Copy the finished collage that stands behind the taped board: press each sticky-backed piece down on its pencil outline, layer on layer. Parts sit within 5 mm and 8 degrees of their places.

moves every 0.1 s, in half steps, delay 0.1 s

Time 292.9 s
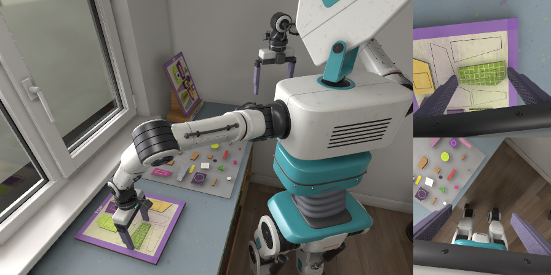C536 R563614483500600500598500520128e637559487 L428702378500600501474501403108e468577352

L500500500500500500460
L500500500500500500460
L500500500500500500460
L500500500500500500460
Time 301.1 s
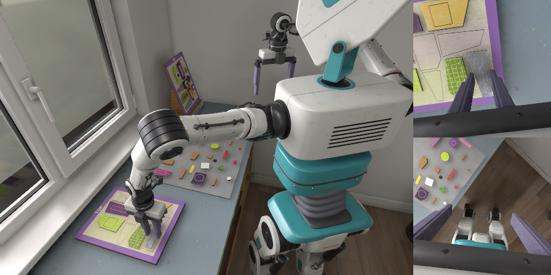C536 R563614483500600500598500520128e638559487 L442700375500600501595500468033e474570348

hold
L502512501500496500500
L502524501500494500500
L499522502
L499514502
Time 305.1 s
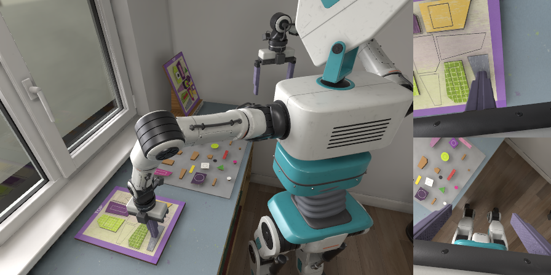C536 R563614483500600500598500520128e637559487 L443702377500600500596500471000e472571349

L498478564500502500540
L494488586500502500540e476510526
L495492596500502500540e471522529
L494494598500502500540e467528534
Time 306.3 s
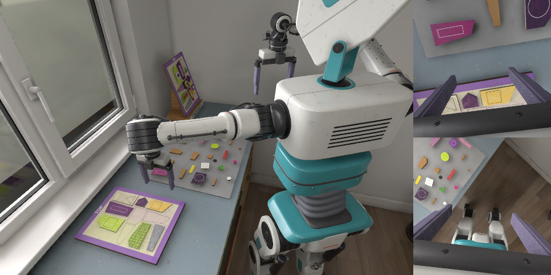C536 R563614483500600500598500520128e638559487 L440696435501600500594499465113e456588373

L493508594501502502500
L496508586
L495506567500502500500
L497504545
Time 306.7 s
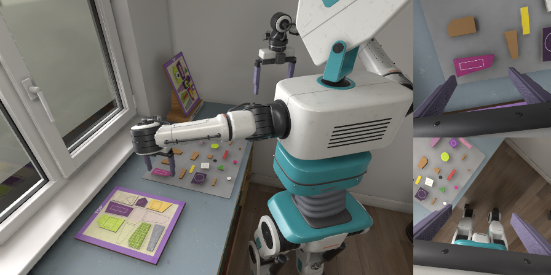C536 R563614483500600500598500520128e638559487 L438697453500600500593500464113e453600388

L498502522
hold
L500500500
hold
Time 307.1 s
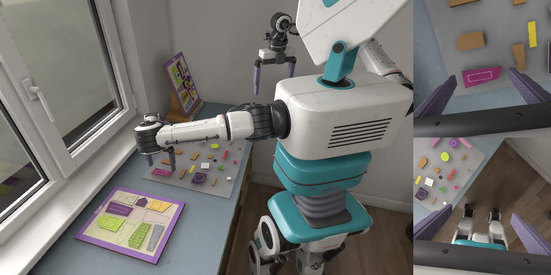C536 R563614483500600500598500520128e638559487 L438698462500600500593500464113e453604393

L500502500
L500514500
L502524501
L499526502
L500524500
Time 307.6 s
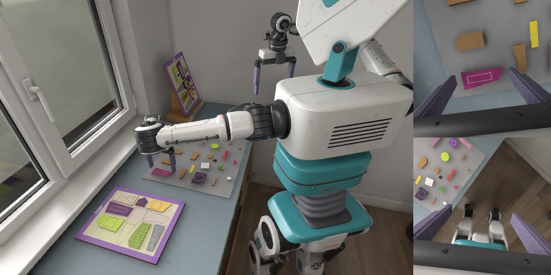C536 R563614483500600500598500520128e638559487 L438701462500600500593500464113e453605394

L500516500
L500508500
hold
hold
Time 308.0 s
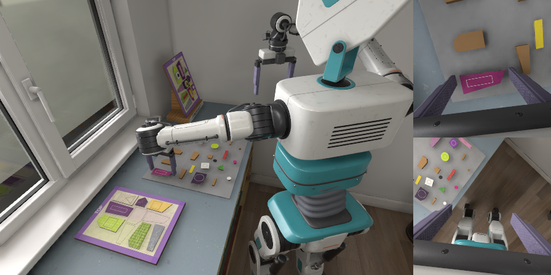C536 R563614483500600500598500520128e638559487 L438705462500600500593500464113e453606395

L500500500502502501479
hold
L500500500500500500500
hold
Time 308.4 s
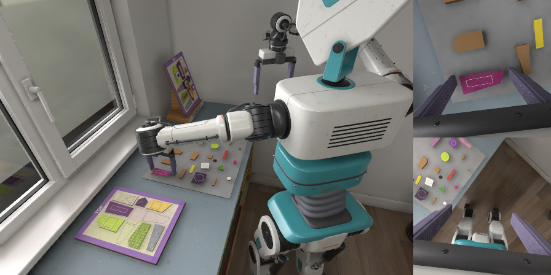C536 R563614483500600500598500520128e638559487 L438705462500600501593500463113e453606395

hold
hold
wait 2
L500482500
L499466498
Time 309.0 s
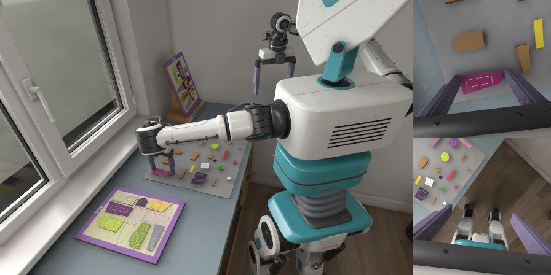C536 R563614483500600500598500520128e638559487 L438704462500600500593500463096e453606395

L500462487
L502464473
L504462449
L504458428
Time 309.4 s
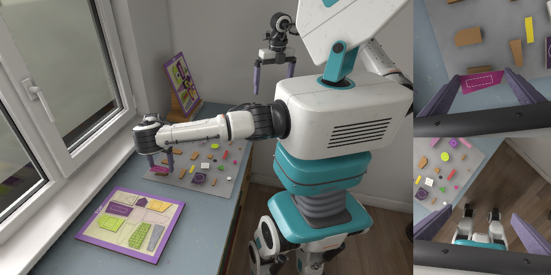C536 R563614483500600500598500520128e638559487 L438696458500600501593500463096e453602390

L505462418498498499500
L507470412e516450430
L506480408e523452430
L506490408e527448435
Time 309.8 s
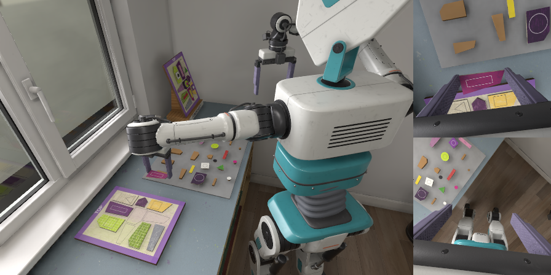C536 R563614483500600500598500520128e638559487 L439688439499600500593501464096e455590375

L504504407
L504514407
L505526410500498500500
L506534414
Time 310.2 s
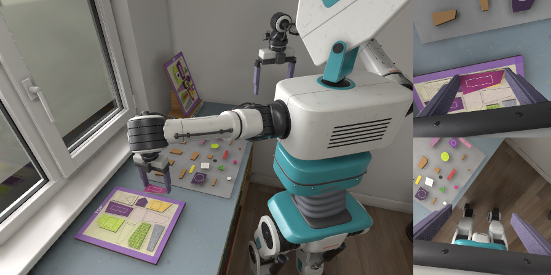C536 R563614483500600500598500520128e637559487 L440689421500600500593500464096e461579362

L505538420
L504538428e511496484
L502530444
L500520465
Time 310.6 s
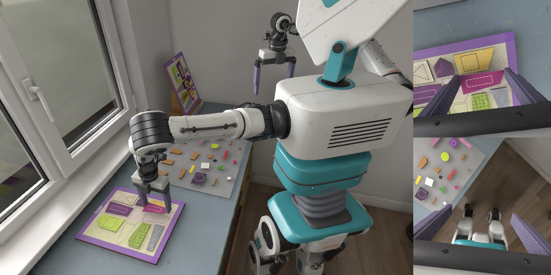C536 R563614483500600500598500520128e637559487 L442698401500600501593500465096e465575357

L501512482
hold
L500500500
hold
hold
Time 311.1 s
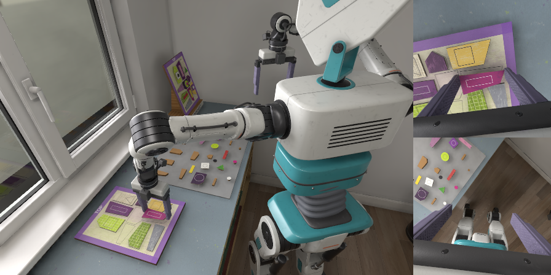C536 R563614483500600500598500520128e638559487 L442700398500600500593500465096e466574357

hold
L500514500
L501526502
L501522502
L502514501
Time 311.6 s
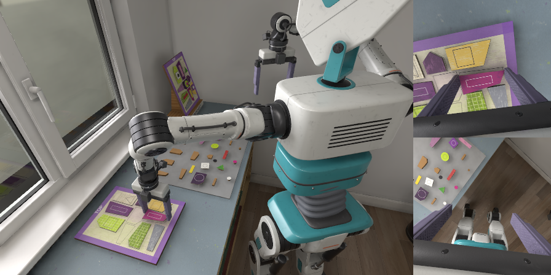C536 R563614483500600500598500520128e638559487 L442703398500600500593500464096e464576358

L500508500
L500504500500500500510
L500502500501500498505
hold
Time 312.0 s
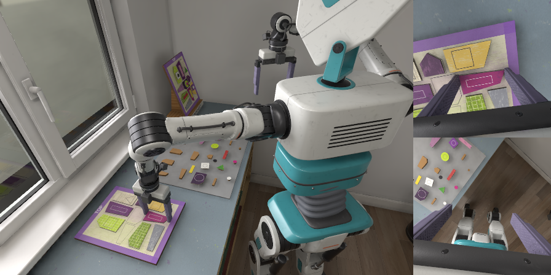C536 R563614483500600500598500520128e637559487 L442705398500600500593500464096e464577359

hold
hold
hold
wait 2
L500492500
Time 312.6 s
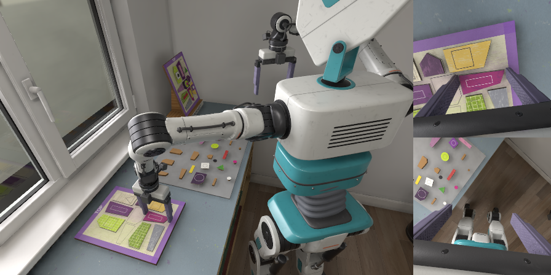C536 R563614483500600500598500520128e637559487 L442705398500600501594500465101e464577359

L498484499
L491486495
L484494491
L488498492
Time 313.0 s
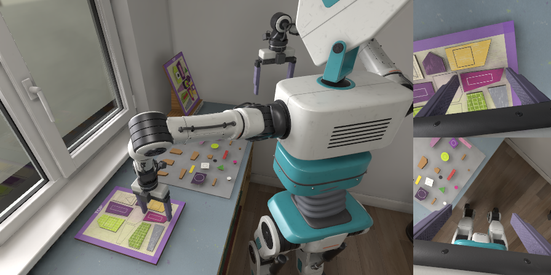C536 R563614483500600500598500520128e637559487 L441703398500600500593500464101e465576358

hold
L500500500
L500500500499500502460
L500500500500500500460
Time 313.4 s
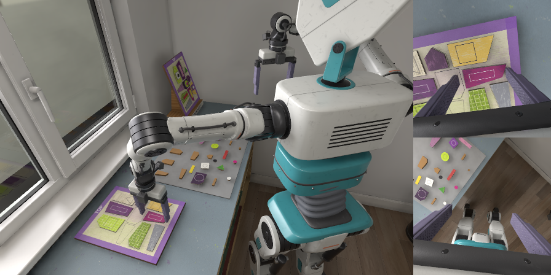C536 R563614483500600500598500520128e637559487 L439702397500600501594500465101e465576358

L500500500500500500460
hold
hold
L500500500500500500460
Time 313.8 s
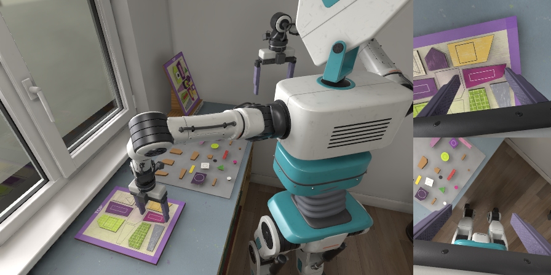C536 R563614483500600500598500520128e637559487 L439702397500600500594500465087e465576358

L500500500500500500460
L500500500500500500460
L500500500500500500460
L500500500500500500460
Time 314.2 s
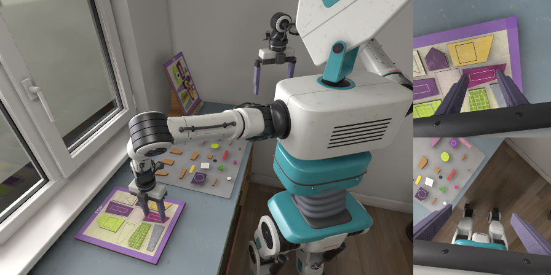C536 R563614483500600500598500520128e637559487 L439702397500600500594500465058e465576358

L500500500500500500464
hold
hold
hold
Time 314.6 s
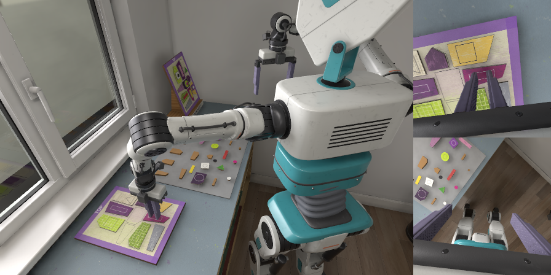C536 R563614483500600500598500520128e637559487 L439702397500600500594500465009e465576358

hold
L500506500
L500512500
L500516500
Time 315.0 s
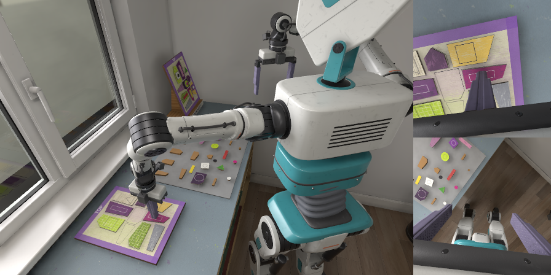C536 R563614483500600500598500520128e637559487 L439703397500600500594500465000e464576358

L500518500
hold
L500516500
hold
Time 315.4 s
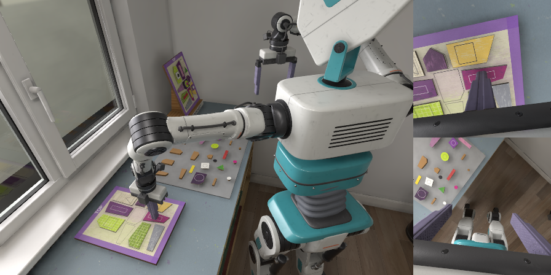C536 R564614483500600500598500520128e638559487 L439704397500600500594501465000e464577359

hold
L500496500
L501476502500500500540
L506464516500494500540e513488485
L513466535500484500540
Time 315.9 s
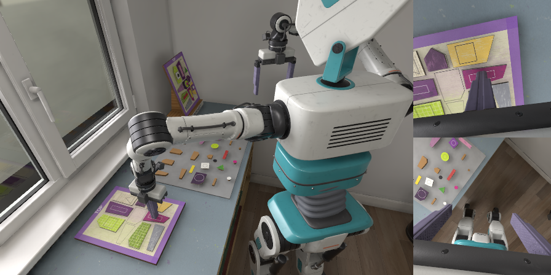C536 R563614483500600500598500520128e637559487 L439703397500600500594500465000e465575358

L521480562500476500540
L530490582500470500540
L535494594500466500540
L537494596500464500531
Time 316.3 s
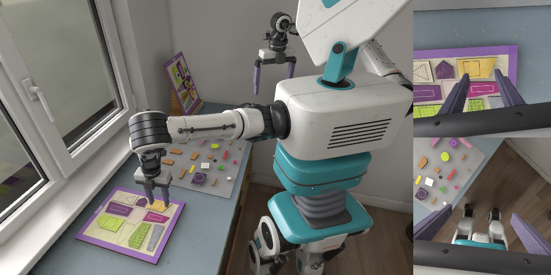C536 R563614483500600500598500520128e637559487 L444697410500600500598500481065e463576360

L536496598501464498500
L536498598501464498500
L534498597500464500500
L534496597502464501500
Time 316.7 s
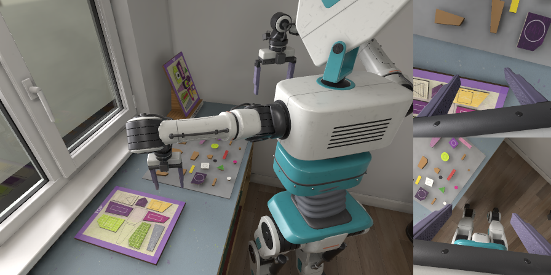C536 R563614483500600500598500520128e637559487 L452696431501600500600499508096e457585370

L536498598502464501500
L536500598500466500500
L536500598500466500500
L537500596500464500500e499552583
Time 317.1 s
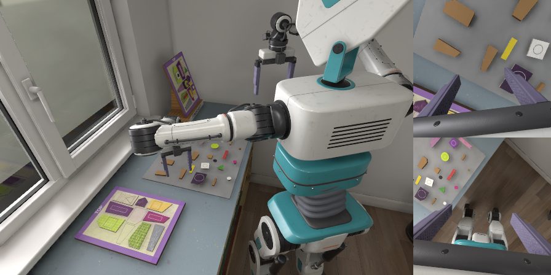C536 R563614483500600500598500520128e637559487 L460695454500600500594500535096e453598385

L537500596502464501500e504544585
L534502597502466501500e512542589
L535504596500466500500e518540589
L536504598500464500500
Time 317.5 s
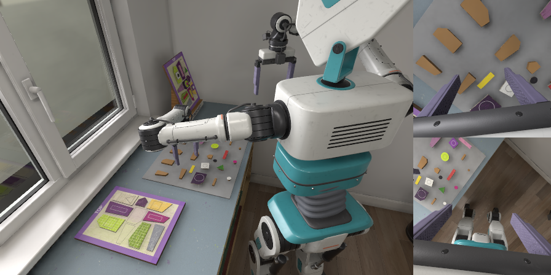C536 R563614483500600500598500520128e637559487 L468695475501600500581500559096e454609404

L536504598501464502500
L537504596501466502500
L535506596502466501500
L535506596502466501500
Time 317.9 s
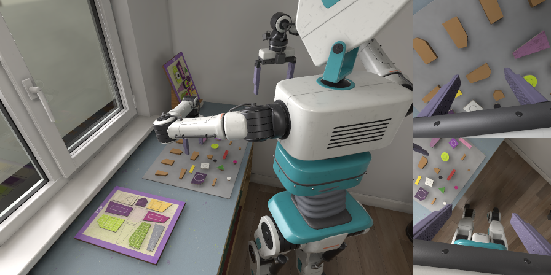C536 R563614483500600500598500520128e637559487 L477696497500600500562500579096e462616425

L533504593502468501500
L532504584502470501500
L524504567502476501500
L514504546502484501500
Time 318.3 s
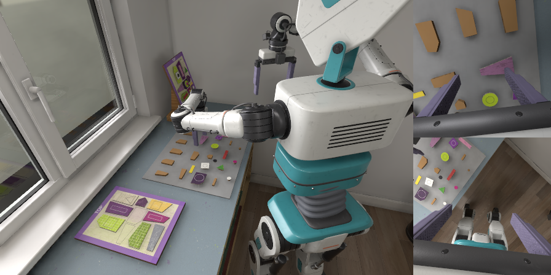C536 R563614483500600500598500520128e637559487 L484698517500600499540500592096e475620444

L506502523502492501500
hold
hold
hold
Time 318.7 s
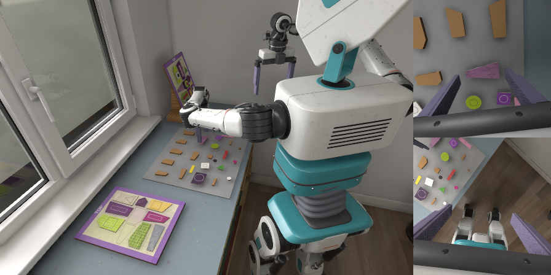C536 R563614483500600500598500520128e637559487 L486698523500600500532500595096e480620449

L499514502
L499526502
L502528501
L500524500
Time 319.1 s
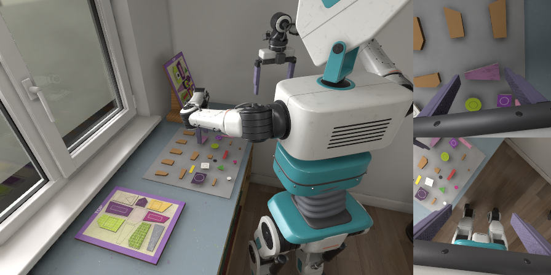C536 R563614483500600500598500520128e637559487 L486701524500600500532500595096e481621450

L500516500
L500508500
hold
hold
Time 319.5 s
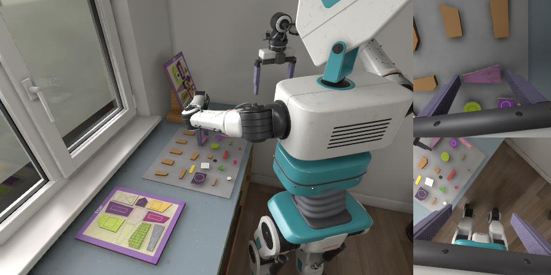C536 R563614483500600500598500520128e637559487 L486704524500600500533500595096e482622450

L500500500500502500479
hold
hold
hold
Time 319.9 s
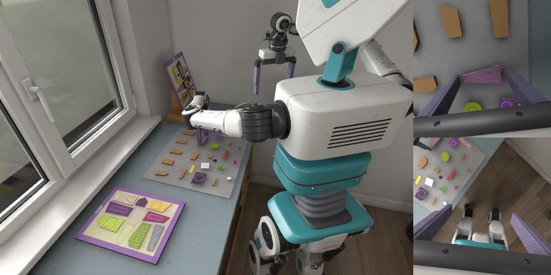C536 R563614483500600500598500520128e637559487 L486705524500600500533500594096e482622450

hold
hold
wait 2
L500482500
L499466498
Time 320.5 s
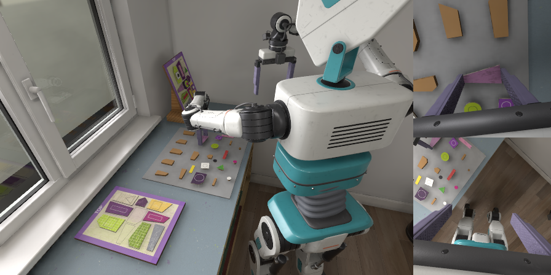C536 R563614483500600500598500520128e637559487 L486704523500600500533500594079e482622450

L492462485
L483468466
L469472441500498500500
L459476419
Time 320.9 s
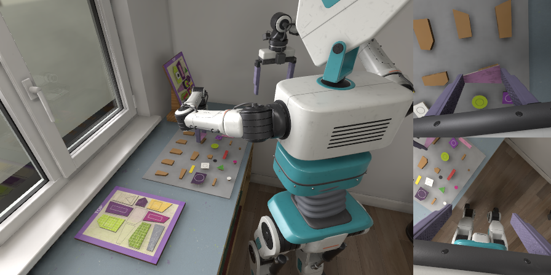C536 R563614483500600500598500520128e637559487 L484696518500600501533499594079e476619446

L454478409
L453482405
L453482405
L453484405
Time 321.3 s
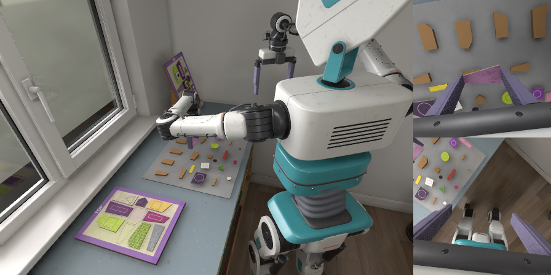C536 R563614483500600500598500520128e637559487 L473691498500600501533499595079e462616426

L453486405
L450488406
L450488406
L451490404
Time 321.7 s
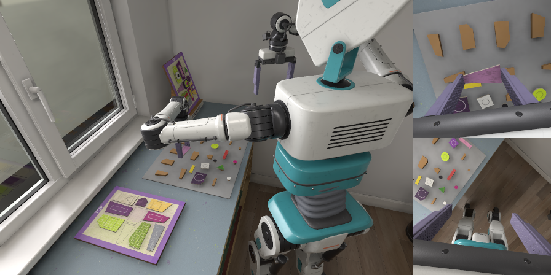C536 R563614483500600500598500520128e638559487 L464689480500600501533499595079e454609405

L453494405
L453498405
L451500404
L451502404
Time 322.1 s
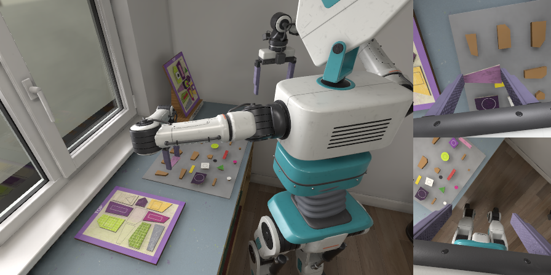C536 R563614483500600500598500520128e638559487 L452687456500600501533499595079e453598386

L451504404
L453506405498498499500e519460441
L453510405e521464450
L450512406e521464458
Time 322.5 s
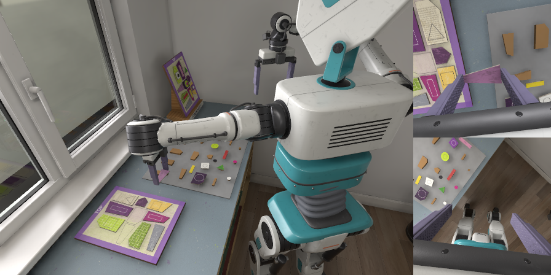C536 R563614483500600500598500520128e637559487 L442688437500600500532500595079e457587371

L450514406e522468461
L452516409
L452520407
L450520406
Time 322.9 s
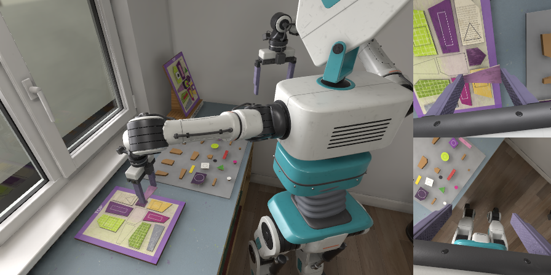C536 R563614483500600500598500520128e638559487 L430692413500600500532500595079e461580363

L453522405
L454522407
L455522412e505516483
L457520419
